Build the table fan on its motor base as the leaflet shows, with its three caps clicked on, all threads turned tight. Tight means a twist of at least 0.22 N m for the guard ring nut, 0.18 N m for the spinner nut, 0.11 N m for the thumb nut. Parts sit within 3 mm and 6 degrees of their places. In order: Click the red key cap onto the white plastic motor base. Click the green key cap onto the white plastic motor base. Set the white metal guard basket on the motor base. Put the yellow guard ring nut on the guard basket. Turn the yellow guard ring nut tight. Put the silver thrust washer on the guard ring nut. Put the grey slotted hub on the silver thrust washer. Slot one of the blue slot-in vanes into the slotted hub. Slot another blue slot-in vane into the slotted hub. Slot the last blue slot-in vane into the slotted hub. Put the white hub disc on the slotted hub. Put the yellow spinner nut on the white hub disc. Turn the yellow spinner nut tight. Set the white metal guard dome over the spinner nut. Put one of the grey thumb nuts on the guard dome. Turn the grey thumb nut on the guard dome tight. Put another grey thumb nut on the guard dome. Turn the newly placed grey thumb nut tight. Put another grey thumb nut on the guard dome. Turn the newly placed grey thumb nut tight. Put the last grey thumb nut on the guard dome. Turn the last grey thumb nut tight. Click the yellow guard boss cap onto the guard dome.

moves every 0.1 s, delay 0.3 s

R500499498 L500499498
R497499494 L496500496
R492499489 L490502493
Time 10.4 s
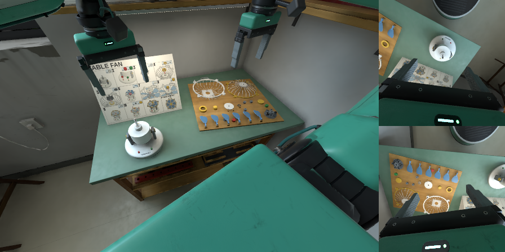C549 R552552366500600499416499446110e629511315 L459555334500600500415500447110e391513271 E467550

R485498481 L481505487
R479498474 L471508480
R476499470 L463510474
R476499469 L457511471e465510467
R477499470 L454513469e465511462
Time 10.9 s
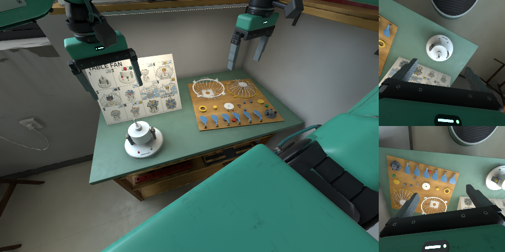C549 R546552359500600499416499446110e627507314 L451557329500600500415500447110e383515265 E467550

R477499470 L453513469
R477500470 L453513469
R477499471 L454512469
R481499475 L458512471e476514459
R486499481 L463510475e482511464
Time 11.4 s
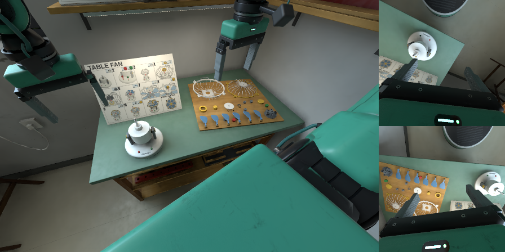C549 R534552343500600499415500447110e621497312 L427564313500600500415500447110e364522245 E467550

R492500488 L472507481e487510472
L482505487e492508482
L491502493e496503490
R501499500
hold
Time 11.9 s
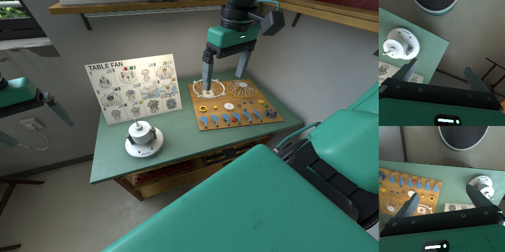C549 R527552335500600499415500447110e617491311 L409570302500600500415500447110e355529227 E467550

hold
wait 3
R501498498 L501499498
hold
R500499498 L500499498
hold
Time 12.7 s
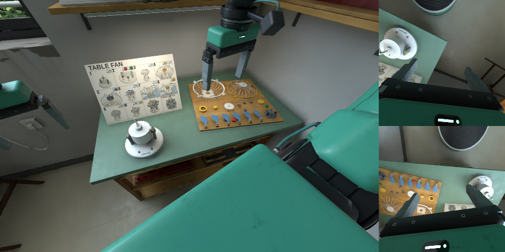C549 R527552335500600499415499447110e617491311 L408570302500600500415500447110e355528226 E467550

L500499499
B500500499
B500500493
B500500482
B500500469
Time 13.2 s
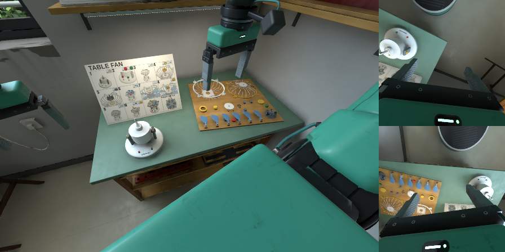C549 R527552335500600499415499447110e617491311 L408570301500600500415500447110e355528226 E467550

B500500458
B500500447
B500500438
B500500432
B500500427
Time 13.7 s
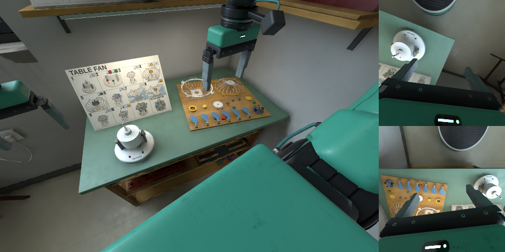C549 R527552335500600499415499447110e617491311 L408570301500600500415500447110e355528226 E467550

B500500423
B500500422
B500500424
B500500427
B500500432
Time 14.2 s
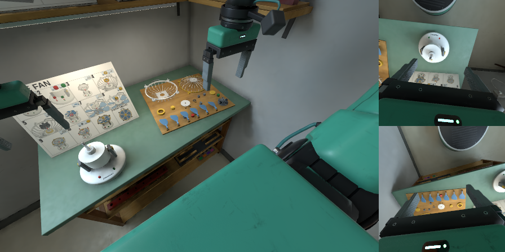C549 R527552335500600499415499447110e617491311 L408570301500600500415500447110e355528226 E467550

B500500440
B500500449
B500500460
B500500472
B500500484
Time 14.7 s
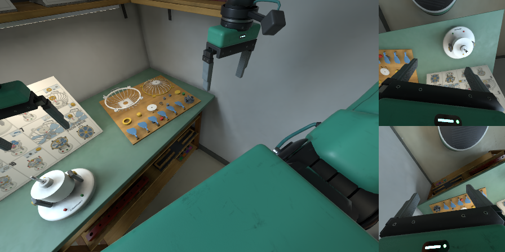C549 R527552335500600499415499447110e617491311 L408570301500600500415500447110e355528226 E467550

hold
hold
hold
hold
hold
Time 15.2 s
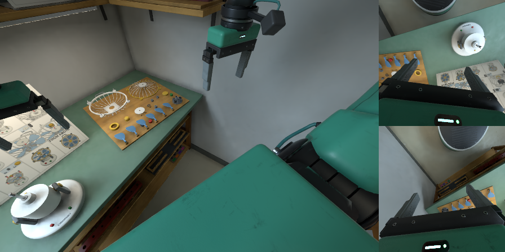C549 R527552335500600499415499447110e617491311 L408570301500600500415500447110e355528226 E467550

hold
R501501501
R502504506500500501500
R504508512501501502500e506513510
R507512517501502503500e509520514
R509517521501502503500e511525516
R510522525501502503500e512530518
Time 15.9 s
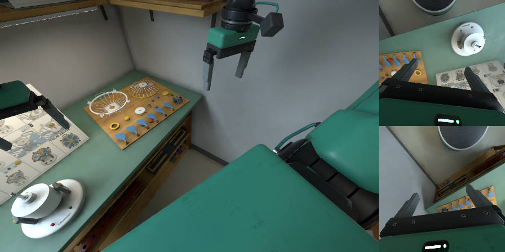C549 R528554338499600499415498447110e619494313 L408570301500600500415500447110e355528226 E467550

R510528528501502504500e513536518
R512534530502503504500e514542518
R514539530502504503500e514547517
R515544529502505503500e515551514
R515550527501505503500e513555512
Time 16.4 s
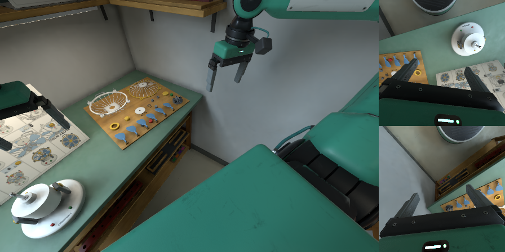C549 R533568352492600501413493451110e626513322 L408570301500600500415500447110e355528226 E467550

R515554523501505503500e513557507
R515558519501505503500e510558503
R514560515501505502500e508558500
R514561510501506501500e507556495
R513560504501506500500e507552490
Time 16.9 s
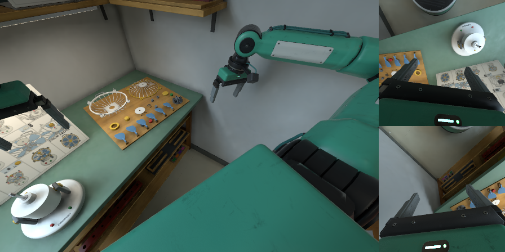C549 R541596366486599503410489459110e634544326 L408570301500600500415500447110e355528226 E467550

R511557499501505500500e503551488
R509554495500504500500e502546486
R508550492500504500500e501541484
R507544491500504499500e500536485
R505537490500503499500e499531486
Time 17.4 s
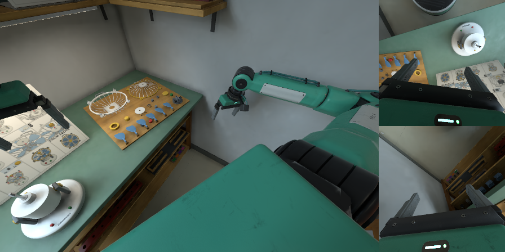C549 R547629368485599504406487467110e636574321 L408570301500600500415500447110e355528226 E467550

R503530490500502499500e499526487
R502522492500502500500e498520490
R501515494e498514493
R501507496e497508497
hold
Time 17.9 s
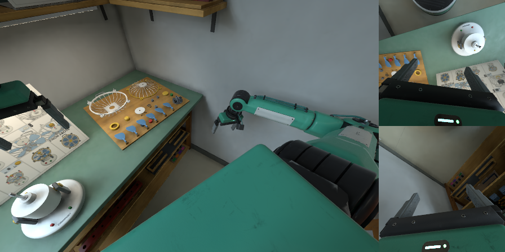C549 R550648364486599504405488472110e636589313 L408569301500600500415500447110e355528226 E467550

hold
hold
R500500499
R501506499500501500500
R502515500500503501500
R504524501501505502500
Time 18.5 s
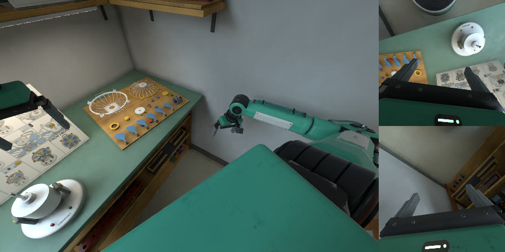C549 R550650363486599504405488473110e636591312 L408570301500600500415500447110e355528226 E467550

R507534500501507503500e498522482
R511544498501509503500e497528476
R515554495501510503500e496530471
R518562489501510502500e495531465
R522570480501511501500e493532459
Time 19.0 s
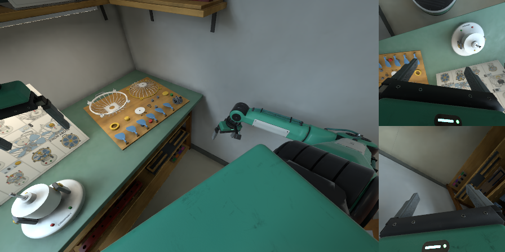C549 R553666364483598506403484483110e635600304 L408570301500600500415500447110e355528226 E467550

R526576469501511499500e492531452
R530580457501511498500e490530446
R532580445500510497500e488526442
R533579432499508496500e486522439
R532575420499506495500e484517436
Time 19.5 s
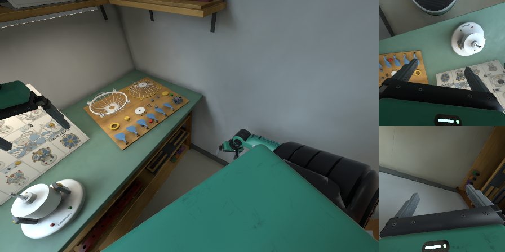C549 R565705351484598510401484502110e632617280 L408570301500600500415500447110e355529226 E467550

R529568411499505495500e482512436
R524559404498504495500e480507437
R520549400497502495500e479503440
R515539400496501496500e479499444
R510530404496500497500
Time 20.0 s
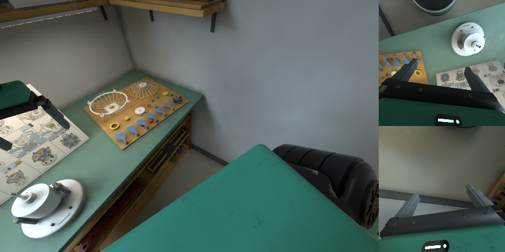C549 R581744307493599509401492514110e623625247 L408570302500600500415500447110e355529226 E467550

R505523412496499497500
R502516422496499498500
R499509435497499499500
R499505449497499500500
R499503466498499500500
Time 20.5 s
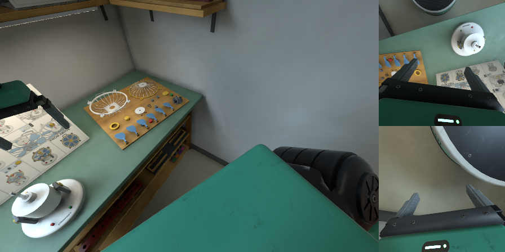C549 R585759259498600502401498514110e612622222 L408569302500600500415500447110e355529227 E467550

R499502482
hold
hold
hold
hold
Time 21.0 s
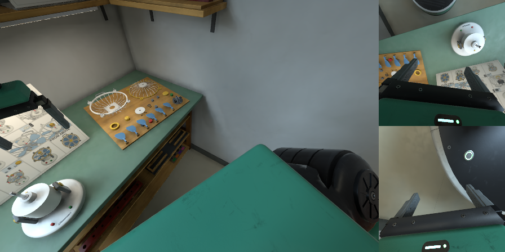C549 R585760242499600499401499513110e608620215 L408570302500600500415500447110e355529227 E467550

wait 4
L501498499
R501495500e501496502 L501494499e500495500
R501488500e501488502 L501488499e500488500
R500482500e500482501 L501481499e500481500
R500477500e501478499 L501476499e500478500
R500473500e502475498 L500472499e501477500
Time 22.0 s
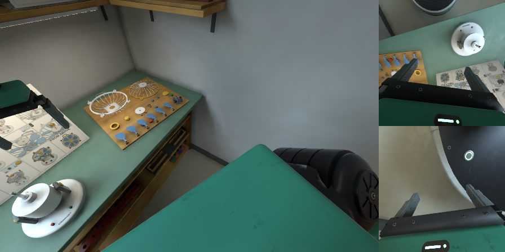C549 R585760243499600499401499513110e608619215 L408569302500600500415500447110e355528227 E467550

R500476500e501477499 L501475499e500478501
R500478500e500478500 L501477499e500478501
R500479500e500479500 L501479500e500479500
R500479500e500480500 L500479499e500479500
R500479500e500480500 L501478499e500480500
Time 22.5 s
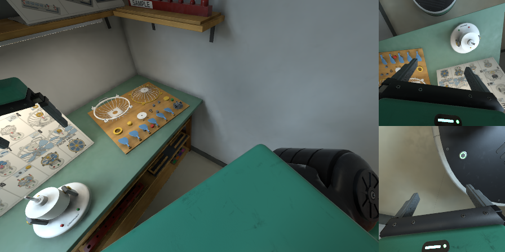C549 R585759243499600499401499513110e609618215 L408568302500600500415500447110e355527227 E467550

R500479499e500479500 L501478499e500479500
R501479499e500479500 L501478499e500479500
R501480500e499480501 L501479499e500479500
R500482500e498482502 L501482499e500480500
R500487500e497486503 L501487499e499483500
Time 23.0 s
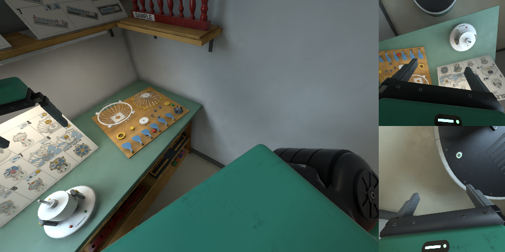C549 R585759242499600499401499513110e609618214 L408568302500600500415500447110e355527227 E467550

L501493499
hold
hold
hold
hold
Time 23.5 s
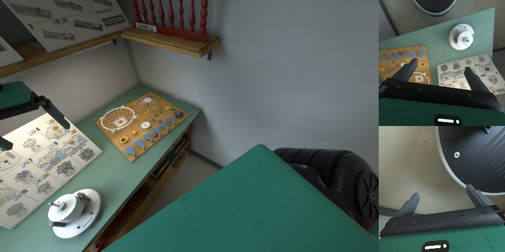C549 R585761243499600499401499513110e608621215 L408570302500600500415500447110e355529227 E467550

hold
B502496499
B505489499
B509481500
B513472500
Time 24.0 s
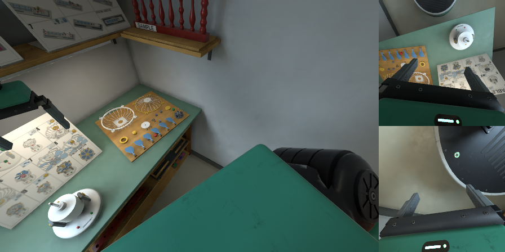C549 R585761243499600499401499513110e609621216 L408570302500600500415500447110e355529227 E467550

B517464500
B520458500
B523452500
B525446499
B527442499
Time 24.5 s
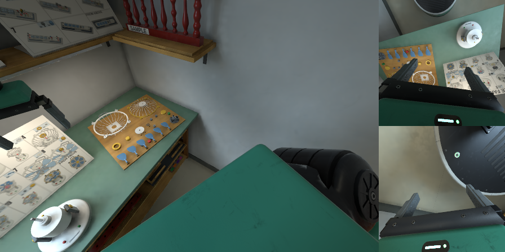C549 R585761243499600499401499513110e608621216 L409570302500600500415500447110e355529227 E467550

B528439500
B530437500
B530437499
B529437499
B528439500
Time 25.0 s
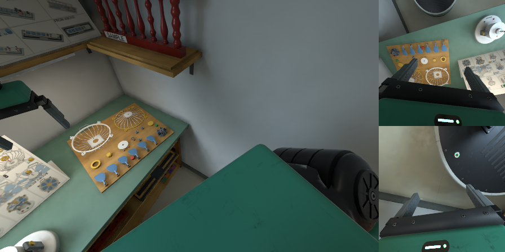C549 R585761243499600499401499513110e608621215 L408570302500600500415500447110e355529227 E467550

B527442500
B525447499
L499499498 B523451499
B520457500
B517464500
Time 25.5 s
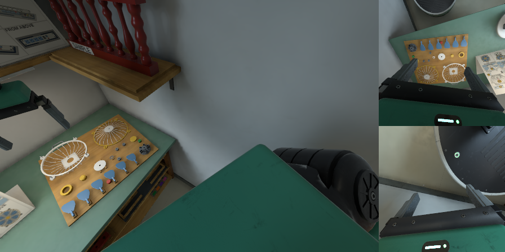C549 R584761242498600499401499513110e608621215 L408570302500600500415500447110e355529226 E467550

B513472500
B510480500
B506489500
hold
R499499499
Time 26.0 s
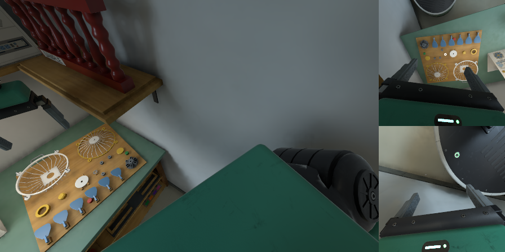C549 R584761242498600499401499513110e608620214 L408569301500600500415499447110e354528226 E467550

hold
hold
hold
hold
hold
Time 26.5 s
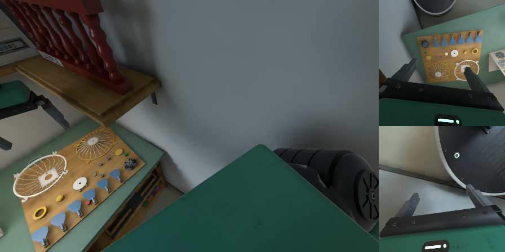C549 R585761243499600499401499513110e608621215 L408570302500600500415500447110e355529227 E467550

hold
E504500
E521500
E549499
E581499
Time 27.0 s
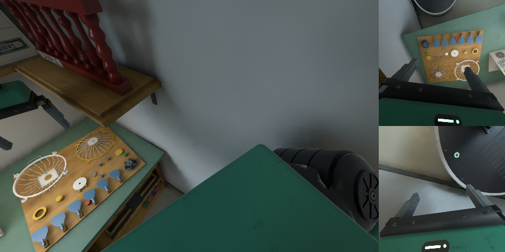C549 R585761242499600499401499513110e608621215 L408570302500600500415500447110e355529227 E468550

E612499
E635499
E650498
E655498
E650498
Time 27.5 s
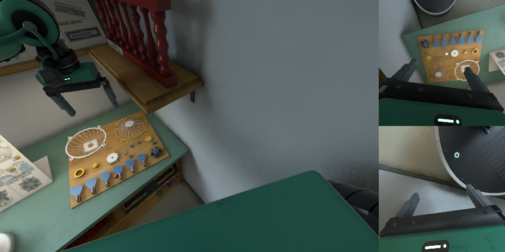C549 R582761206498600499416499554110e591621171 L448570336500600500401500488110e368529291 E493549

E634499
E610499
E578499
E545499
hold
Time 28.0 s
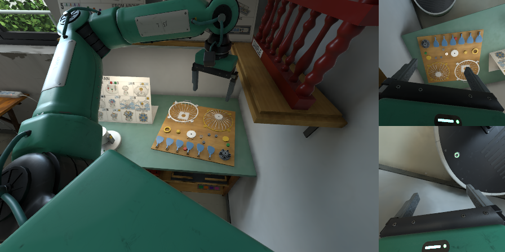C549 R543761158498600501477499597110e525621127 L536570345500600500420500561110e447529368 E537549

hold
hold
hold
hold
hold
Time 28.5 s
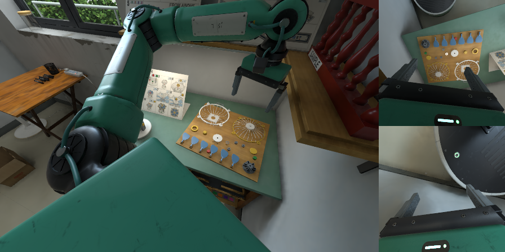C548 R531761153498600501492499600110e509621125 L553570338500600500431500572110e469529375 E546549

L499507499
L499516499
L499526499500499500500
L499532499
L499535499500499500500
L499534500500498500500e498513503
L499534499
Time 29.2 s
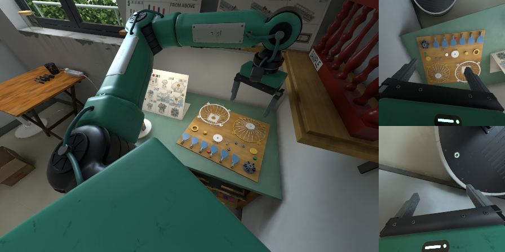C548 R531761153498600501492499600110e509621125 L553578338500600500430500572110e469534376 E546549

L499534499
L500534499500499499500
L499532499500497499491
L497523500500487500500
L494510501501476500485e496500500
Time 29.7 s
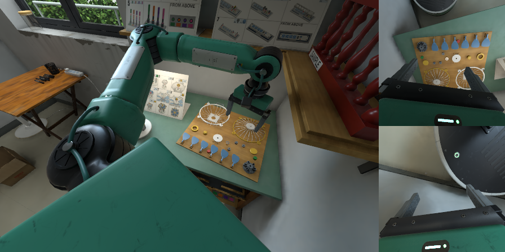C548 R531761153498600501492499600110e509621125 L553598338500600500429500570110e469543378 E546549

L493496501501465500500
L491485501500458500488
L491481501500455500500
L492482502500456500493e490489499
L492489502500462500500e490491499
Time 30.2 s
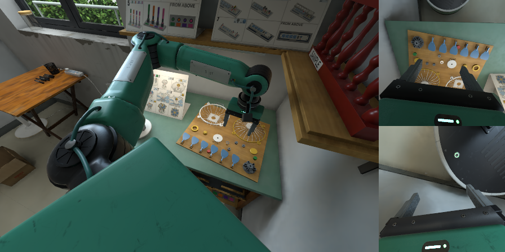C548 R531761153499600501492499600110e509621124 L551604339500600500406500535079e466543378 E546549

L492499502500467500492
L492515501500464500500
L492528502500458500492
L491536502500455500500e494512501
L490537502500454500492
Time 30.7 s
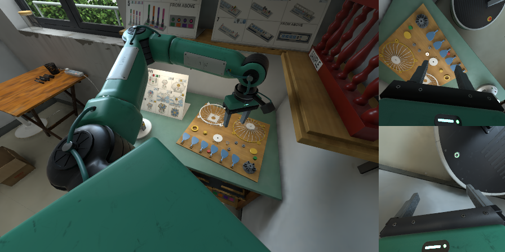C548 R531761153499600501492499600110e509621125 L547600340500600500407500463062e461542378 E546549

L490537502501454500500
L491538502501454500491
L491538502500455500500
L490538502500454500492e495518500
Re500499500 L490538502501454500500e495516500
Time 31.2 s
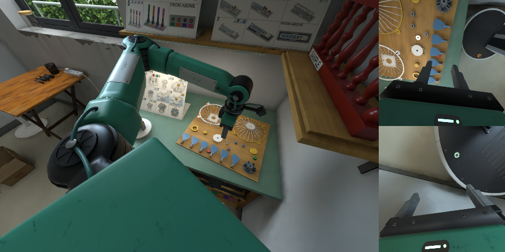C548 R531761153499600501492499600110e509621124 L542620342500600500466500406037e458550379 E546549

L491538502501454499492e496518499
L491538502500454499500
L491537502500455500495
L492534502500462500500
L494530501501470500500
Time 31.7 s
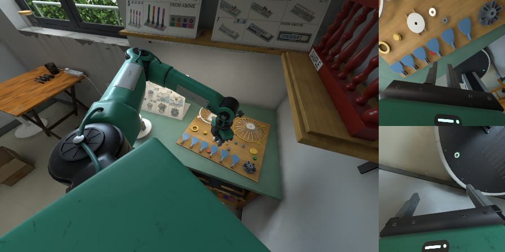C548 R531761153499600501492499600110e509621125 L537642343500600500549500413021e455561378 E546549

L496523500501483500500
L499517499e503506500
L500508500
hold
L500499499500500500500
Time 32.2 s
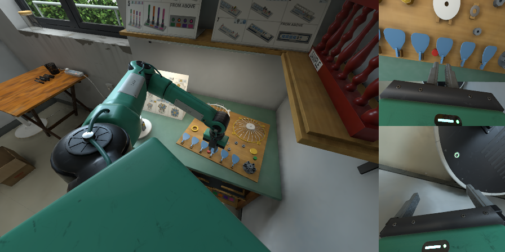C548 R531761153499600501492499600110e509621124 L534658344500600500587500450016e455569378 E546549

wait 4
L500499498
hold
L500499499
hold
hold
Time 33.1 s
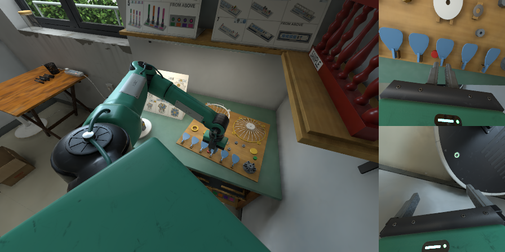C548 R531761153499600501492499600110e509621124 L534659344500600500587500450016e455569378 E546549

L499503498
L498508498
L498511498
L499511498
L499509499
L499507499
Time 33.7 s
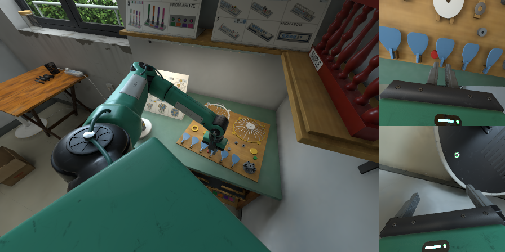C548 R531761153499600501492499600110e509621124 L534662344500600500587500450016e455570377 E546549

L500504499
L500501499
hold
L500499499500500500484
hold
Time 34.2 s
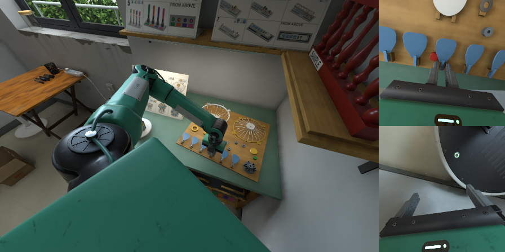C548 R531761153499600501492499600110e509621124 L534666344500600500587500450016e456572377 E546549

hold
hold
hold
hold
L499491499
L498482500
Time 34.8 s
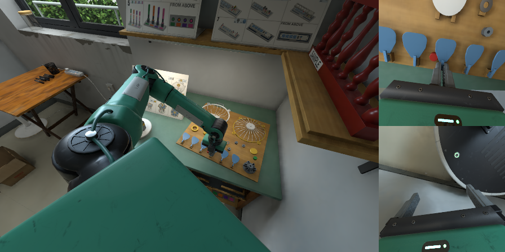C548 R531761153499600501492499600110e509621124 L534666344500600500587500450005e456572377 E546549

L490474504497503501500
L479473510495507502500e472481499
L465481520493512502500e458483495
L454493527493516501500e449488490
L447499530492518501500e445491486
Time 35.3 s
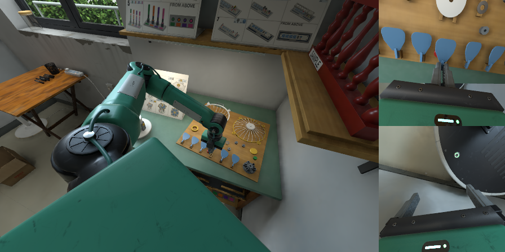C548 R531761153498600501492499600110e509621125 L529657346498600496584499446005e449567377 E546549

L447499530493518501500e450492484
L448499530493518500500e456491483
L449499530492519500500e459493482
L448499531492519499500
L447499531492518499500
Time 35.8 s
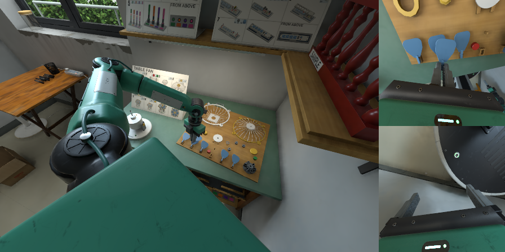C548 R531761153499600501492499600110e509621124 L503655362494598484563491423005e422561370 E546549

L448500530492519498500
L452504528492519498500
L465513520492513499500
L480520510493506501500
L492521503494502503500
